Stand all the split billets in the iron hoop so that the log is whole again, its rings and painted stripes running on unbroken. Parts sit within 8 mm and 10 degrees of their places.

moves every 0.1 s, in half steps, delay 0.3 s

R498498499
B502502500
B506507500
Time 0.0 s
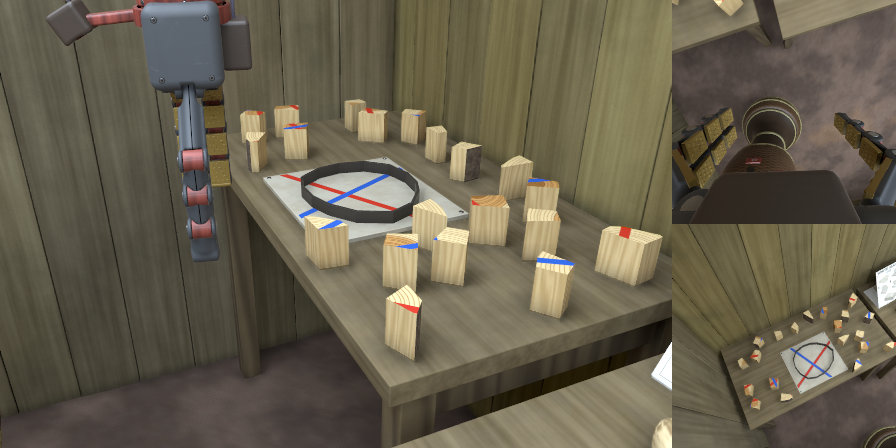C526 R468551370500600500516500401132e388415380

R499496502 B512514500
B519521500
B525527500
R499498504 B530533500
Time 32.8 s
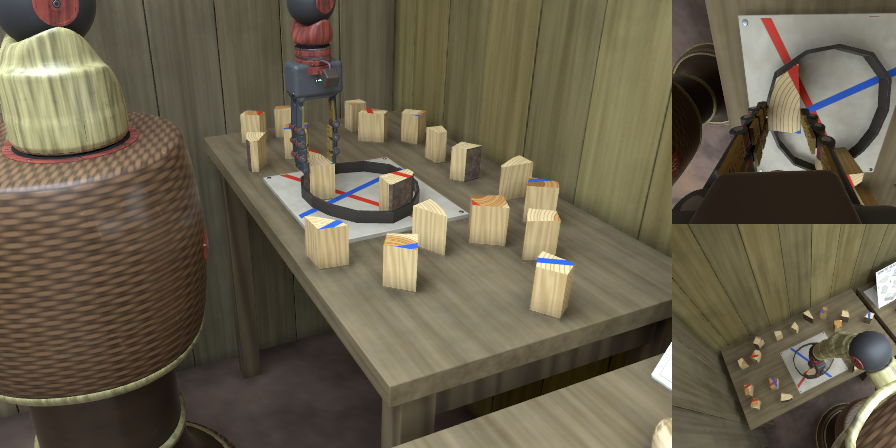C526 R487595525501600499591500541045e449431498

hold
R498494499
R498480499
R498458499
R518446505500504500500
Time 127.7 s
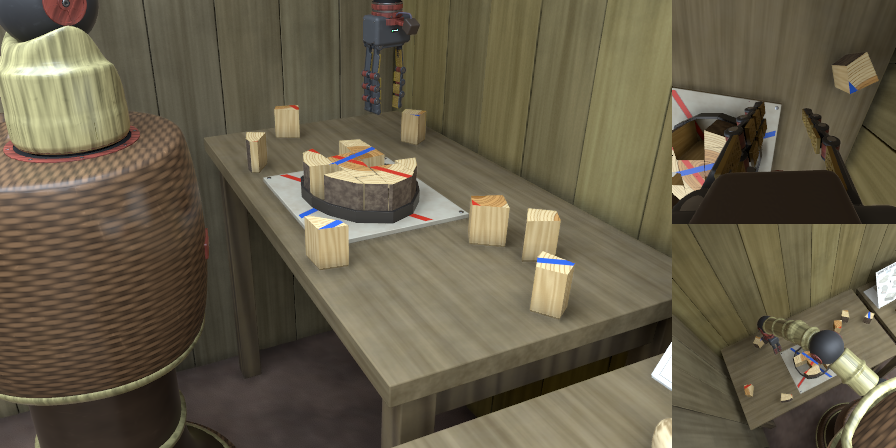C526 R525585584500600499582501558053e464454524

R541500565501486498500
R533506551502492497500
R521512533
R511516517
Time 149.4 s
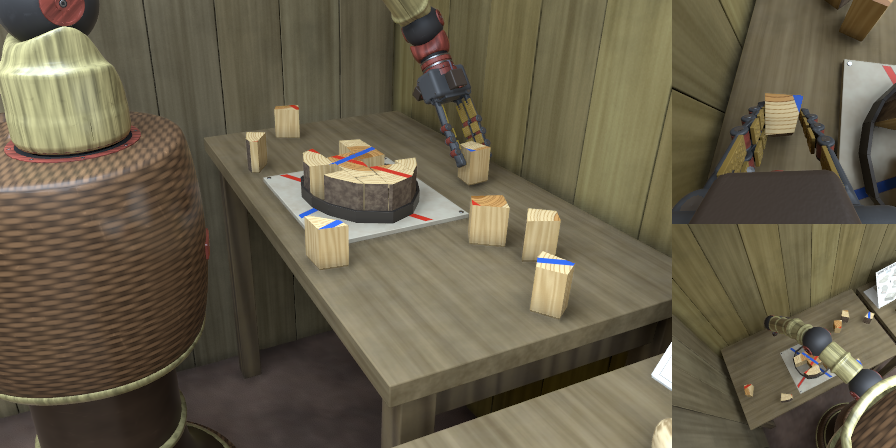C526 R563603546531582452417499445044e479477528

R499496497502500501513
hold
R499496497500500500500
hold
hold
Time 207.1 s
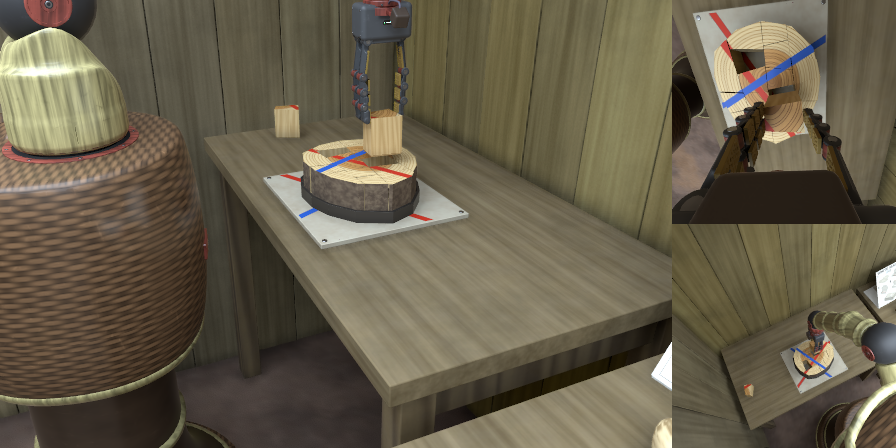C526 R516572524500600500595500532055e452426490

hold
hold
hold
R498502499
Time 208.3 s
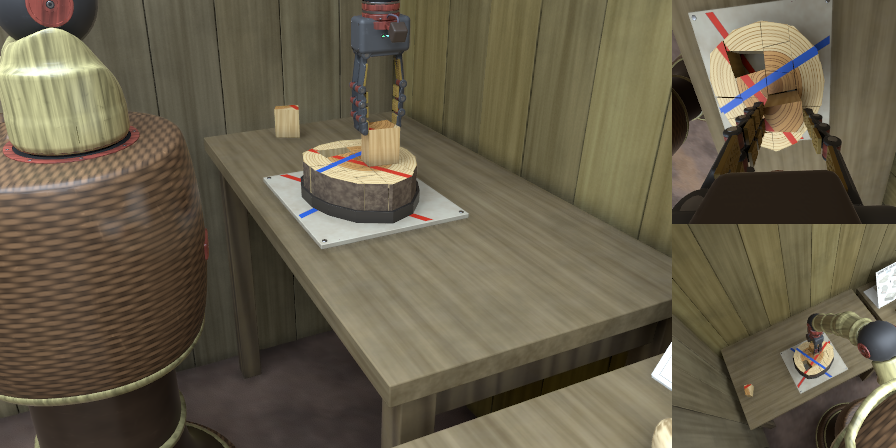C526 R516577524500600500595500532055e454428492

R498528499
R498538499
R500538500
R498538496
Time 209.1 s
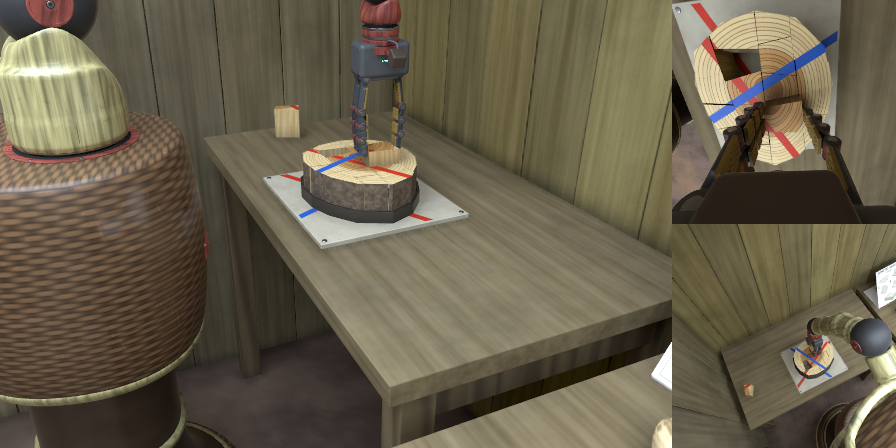C526 R516588524500600500595500532055e460434495

R497504498
hold
hold
hold
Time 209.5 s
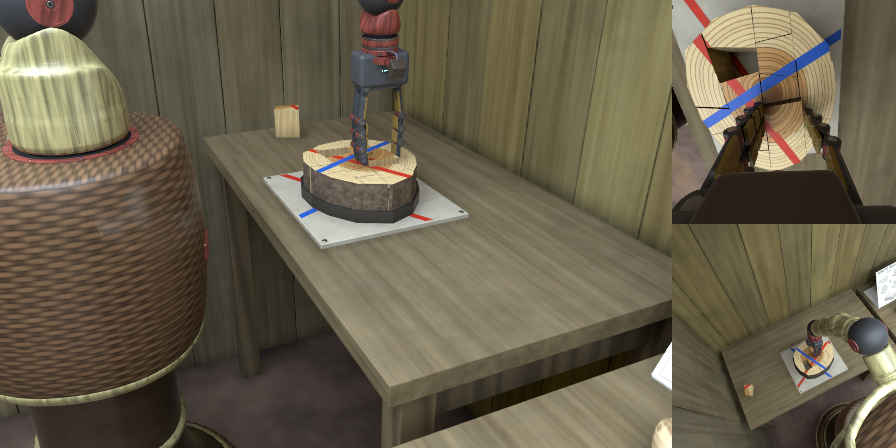C526 R516591524500600500595500532055e462436496

hold
R499498497499498497510
R499498497500498500505
R498498499500500500500
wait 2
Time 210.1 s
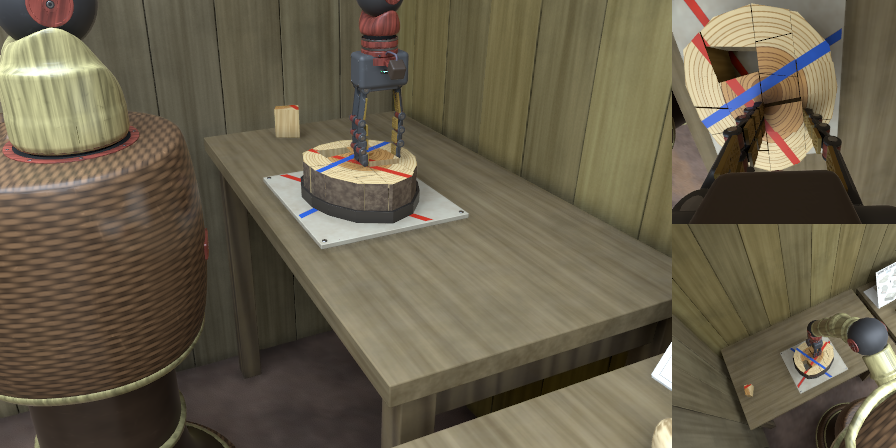C526 R516592524501600500594499533055e462436496

hold
R498494496
R497474498
R493456507
R480456537500496500500
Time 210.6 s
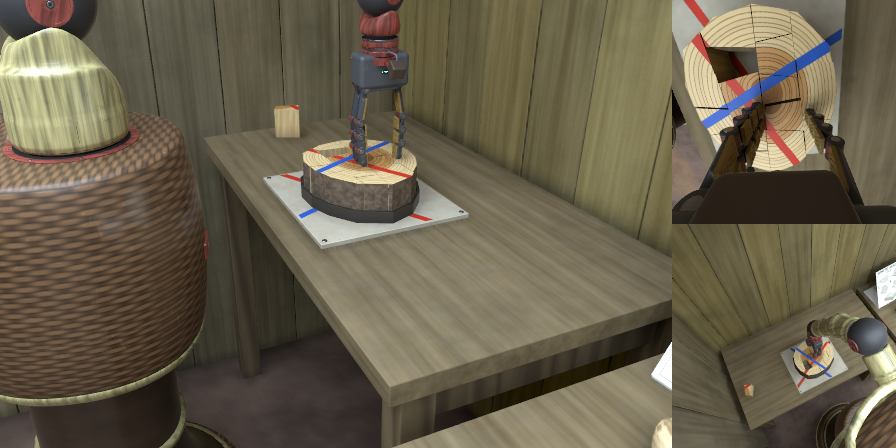C526 R516592525500600500595500533060e462436496

R462472568500490500487
R453486589500480500500
R451496592500472500500
R451498592502466501500
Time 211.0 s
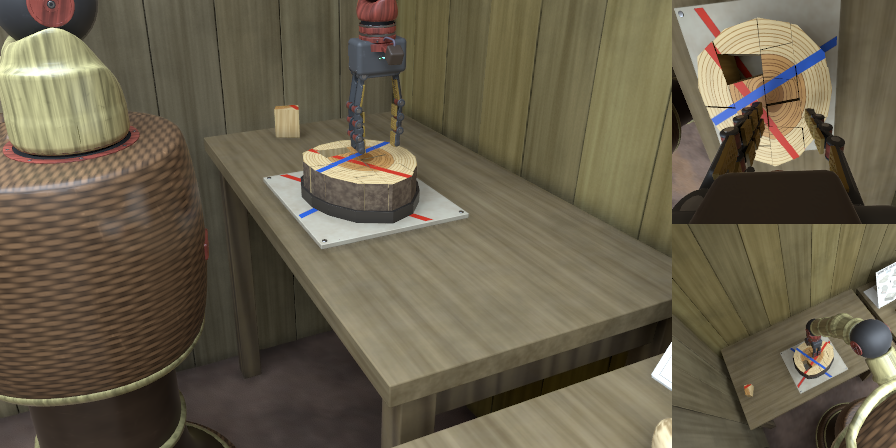C526 R514585528501600500594500534060e458433496

R450498594502464501500
R450498594502462501500
R450498594502462501500
R451498592502462501500
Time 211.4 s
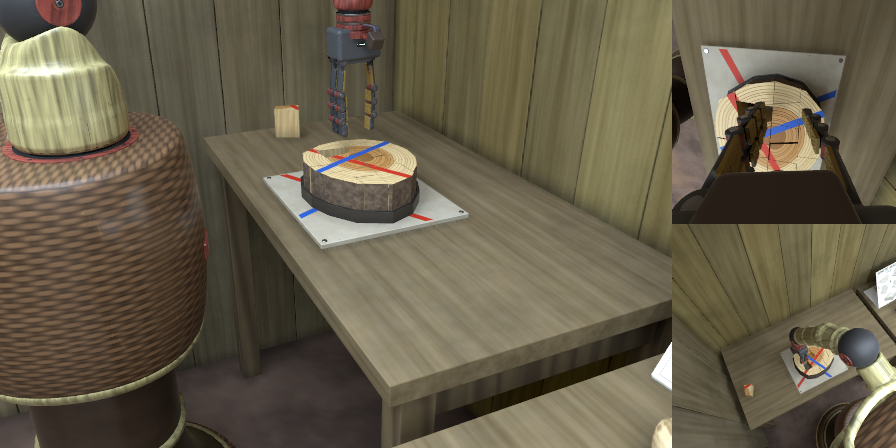C526 R505584548501600499586500551048e452433506

R452498593503462499500
R450498594502462501500
R450496594503462502500
R450498594503462502500
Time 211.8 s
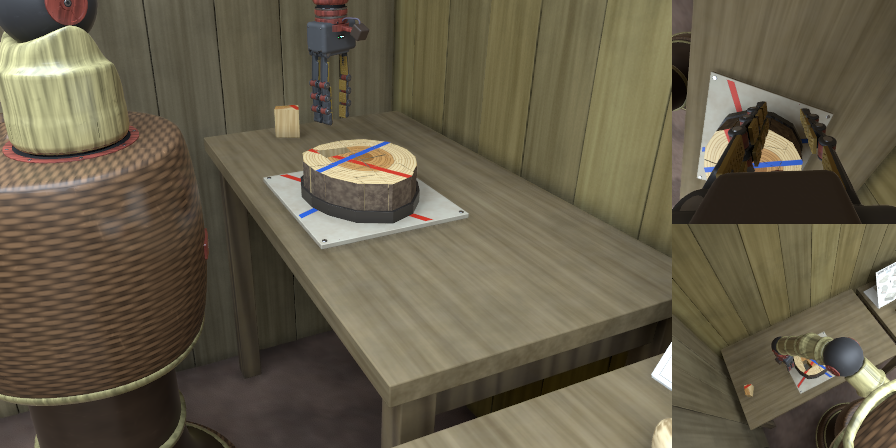C526 R495585569501600499569500573047e448436516

R451498592503462499500
R451498592503462499500
R451496592502462501500
R452496591502468501500
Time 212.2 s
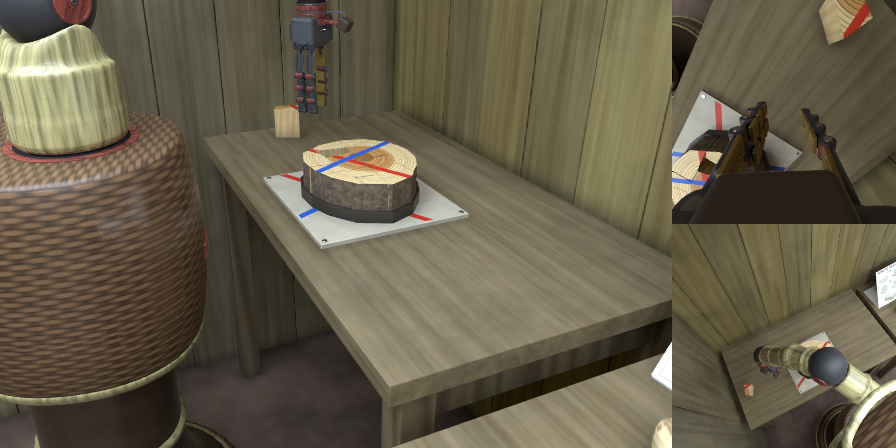C526 R484585589501600500545500589047e443441527

R454498587502476501500
R459502576503484499500
R466504562503492499500
R477512538
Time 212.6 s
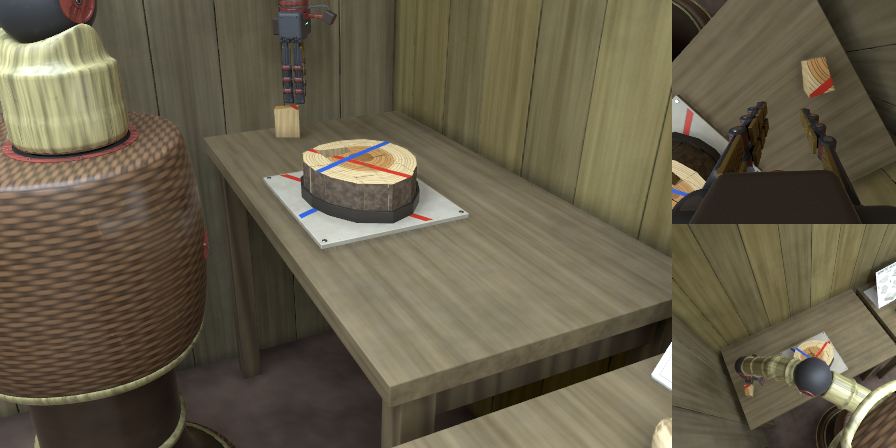C526 R475585610501600500520500598047e438447538

R488516518
R495512504502500501500
Re505510518
hold
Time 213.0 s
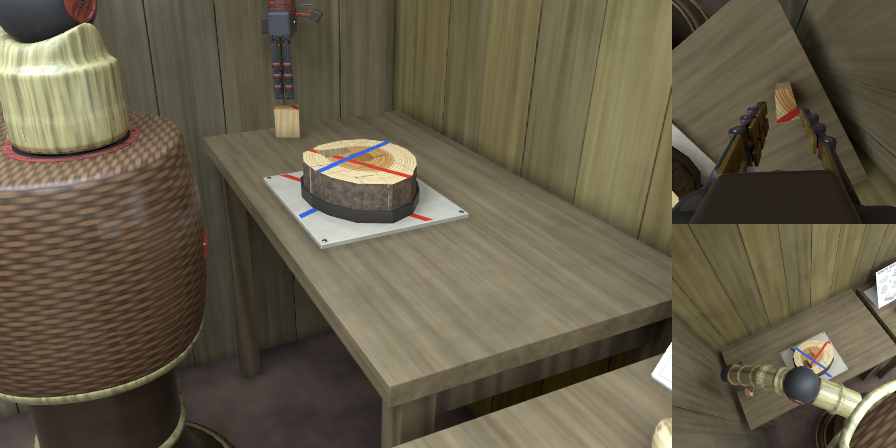C526 R468587624501600500512500599047e435454546

hold
R498514496
R498530496
R499534497
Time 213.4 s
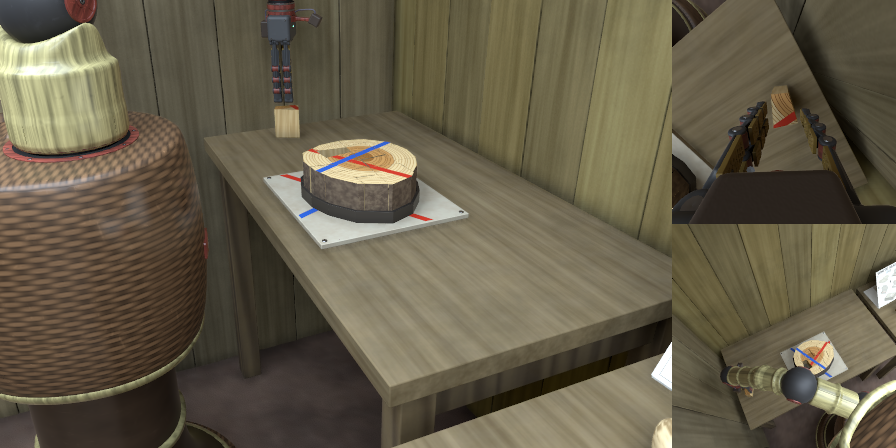C526 R467589625500600500512499599047e435455547

R500522500500500500486
R498510499
hold
hold
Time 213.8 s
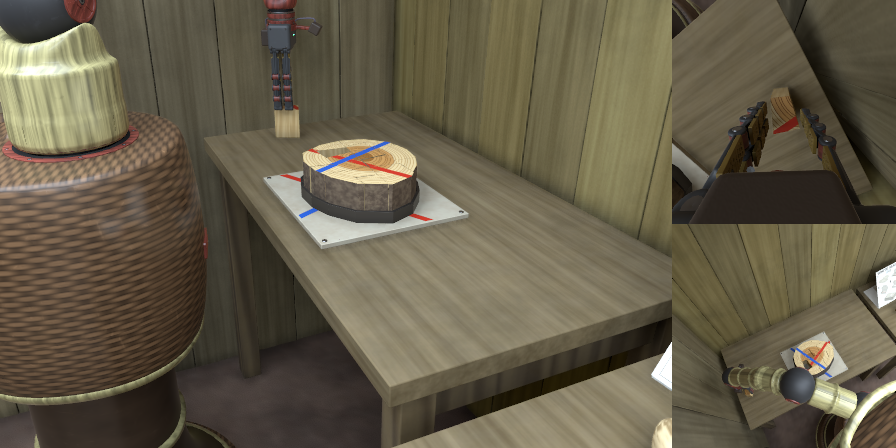C526 R467595625500600500512500599047e436458549

hold
hold
hold
R499496497501500498495
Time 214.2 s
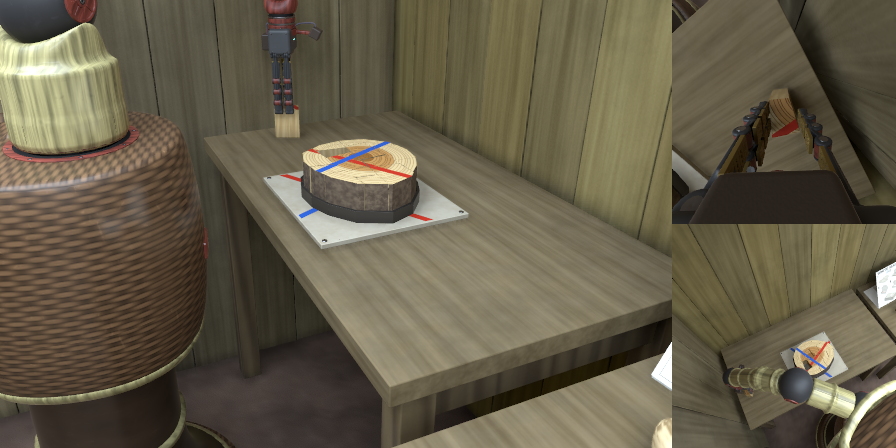C526 R467596625500600500512500599038e436459549

R499492497
R498472496
R500448493500502500500
R506422480500512500500
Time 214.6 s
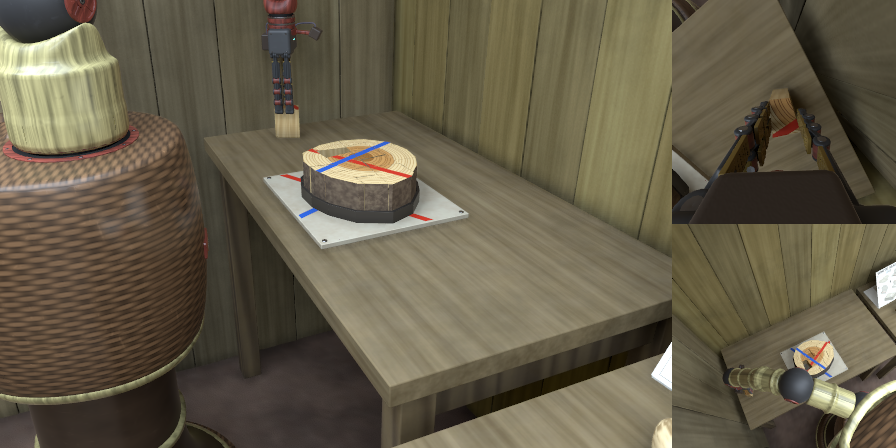C526 R467596625501600500512499599037e436459549

R511410462500526500500
R520414441500550500500
R526428421499574502500
R529448409499594502500
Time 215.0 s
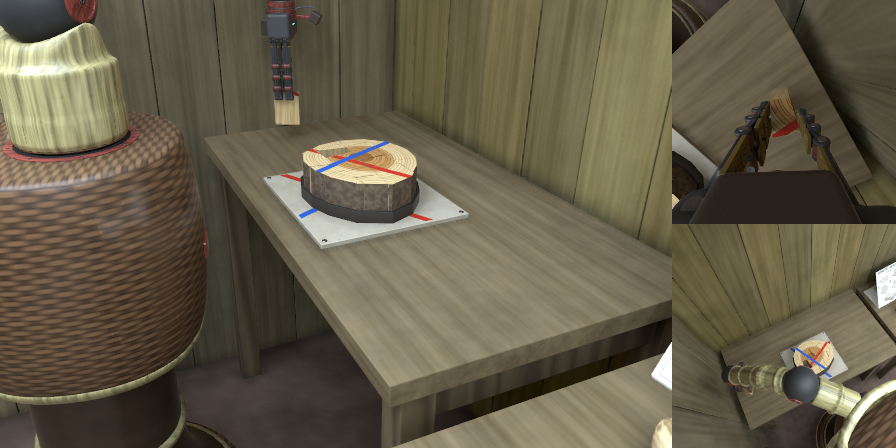C526 R468585622501600501518499598037e435453545

R532464401499604502500
R534478395499606502500
R535484396499606502500
R534490395497606501500
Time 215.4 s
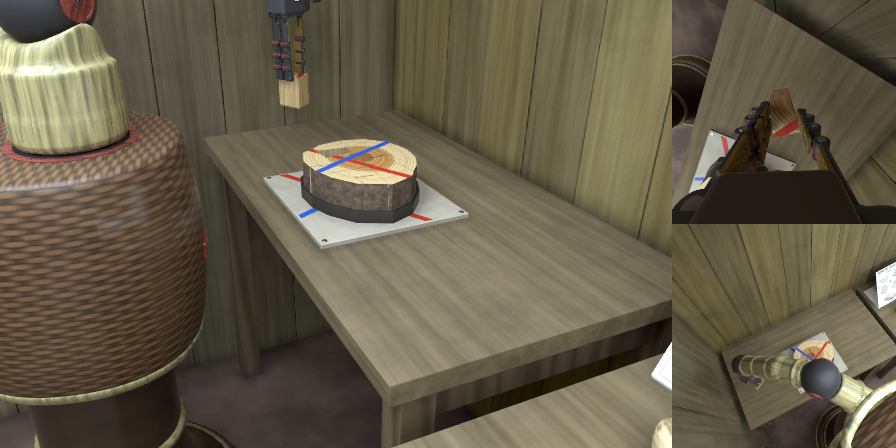C526 R474572605501600501569499572037e435439532

R534494395497606501500
R534496395497606501500
R534498395499606502500
R535496396498606499500
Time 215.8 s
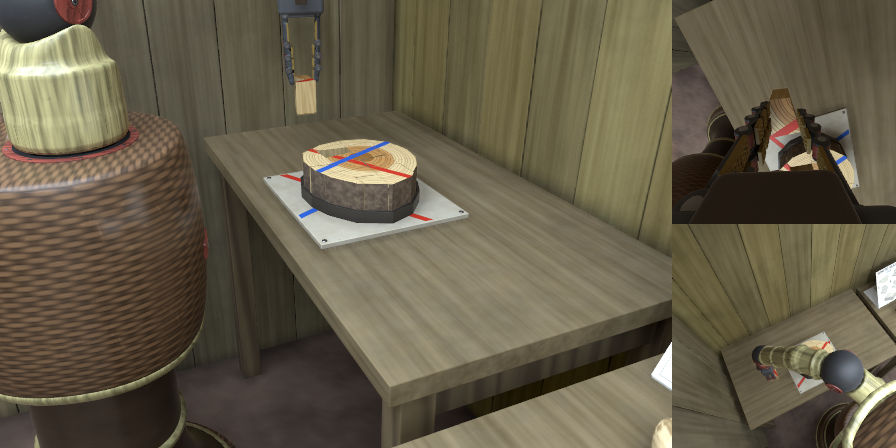C526 R481569583500600501600500501037e437430518

R535496396498604499500
R533496397497592501500
R531498403497576501500
R528502415498550499500
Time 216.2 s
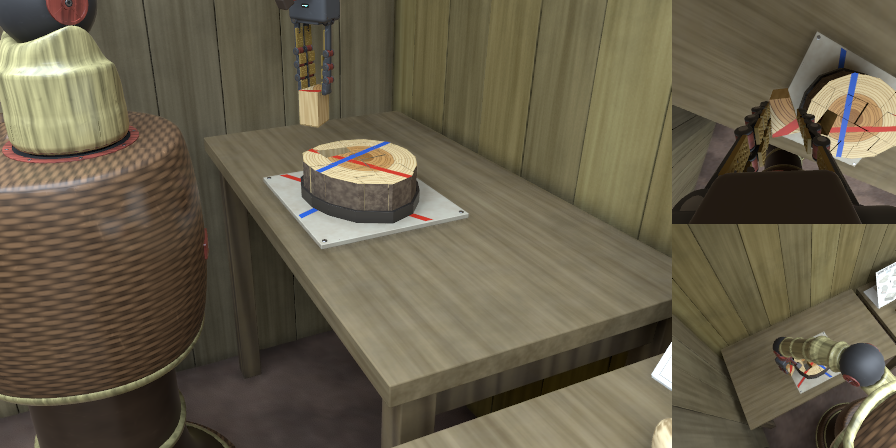C526 R488569561500600500571500430037e439426506

R522506431498526499500
R514514454
R508520477498502499500
R501514491
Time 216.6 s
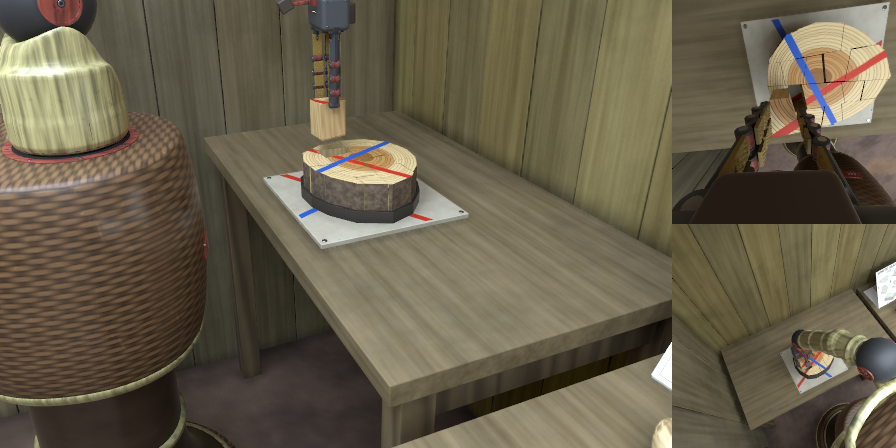C526 R494570541500600500530500405037e440423497

R499502497
hold
hold
hold
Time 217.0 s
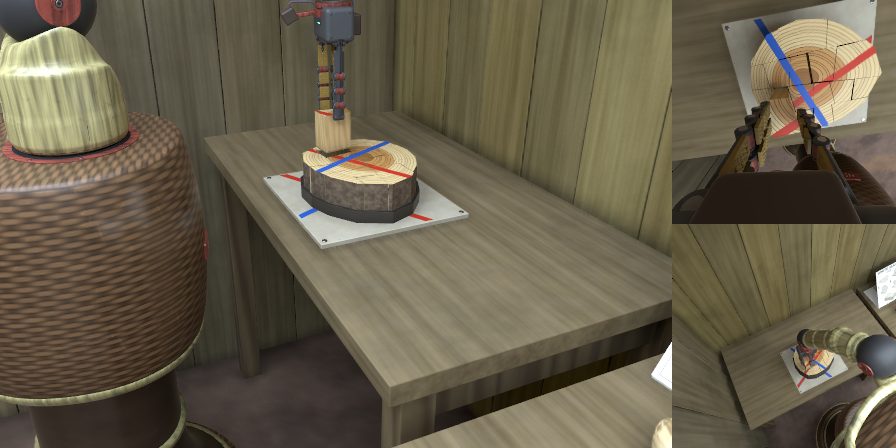C526 R496574537500600499527499404037e443424496

hold
R497498501497500501492
R497498505492500497500
R497498508486498496500
R496496509484498494500
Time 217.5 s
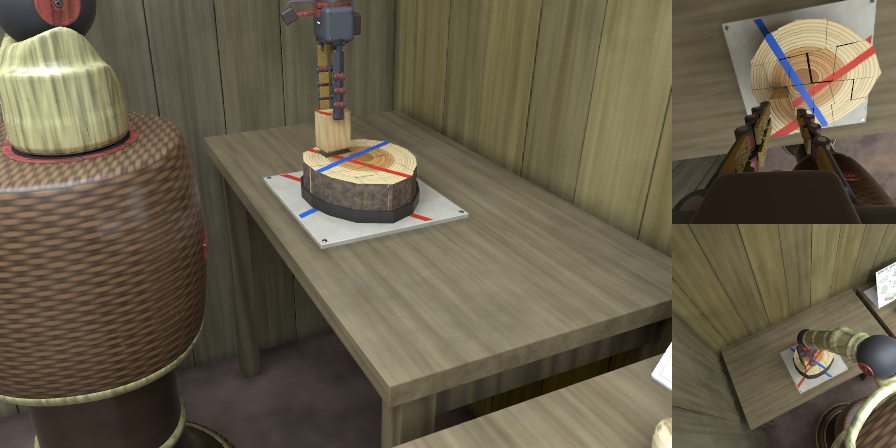C526 R496574537500600499528499404037e442424495

R494498508486500496500
R496500507489500495500
R498500506491500496500
R498502503492500497500
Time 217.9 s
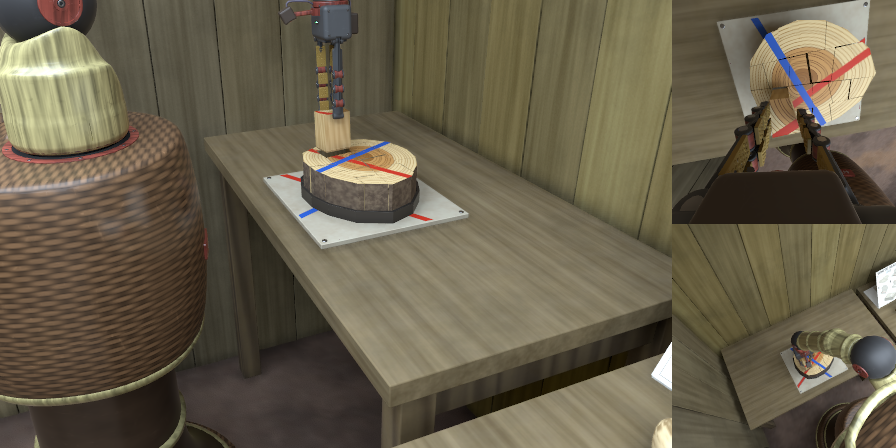C526 R496574539502600491528490405037e443425500

R497506501
R498506499
R498502499500500500500
R498498499
